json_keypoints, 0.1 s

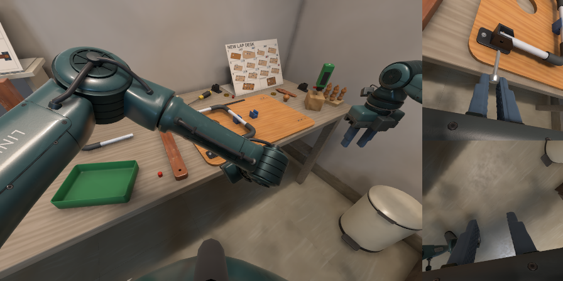R 507 -449 117, 0 -1 -100, -2 -100 1, 40. L 462 -65 80, 70 18 -69, 47 -85 25, 12. Base. Head 0 40. Camera 114 0 456, 77 0 -64, 0 -100 0
{"right": {"points": [506.7, -448.0, 237.2, 507.7, -419.3, 116.9, 506.4, -479.0, 117.5]}, "left": {"points": [377.8, -87.3, 162.8, 469.2, -79.0, 83.9, 454.1, -51.9, 75.8]}, "base": [0.0, 0.0, 0.000], "head": [0.000, 0.699]}

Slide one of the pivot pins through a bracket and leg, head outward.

{"right": {"points": [506.8, -448.1, 237.2, 507.8, -419.3, 116.9, 506.5, -479.1, 117.4]}, "left": {"points": [386.8, -87.9, 157.8, 475.5, -74.6, 77.4, 465.9, -57.3, 72.2]}}
